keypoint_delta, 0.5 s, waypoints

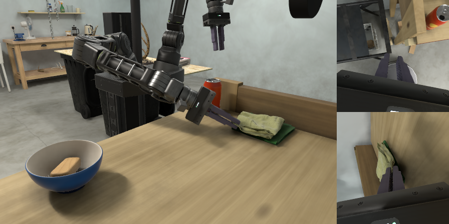R 205 308 710, 88 43 -19, -45 88 -11, 4. L 221 126 1126, 11 97 -24, -92 0 -40, 20. Camera 339, 0 36 93, 100 0 0

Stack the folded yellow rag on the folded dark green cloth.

R488501494512476504488522498
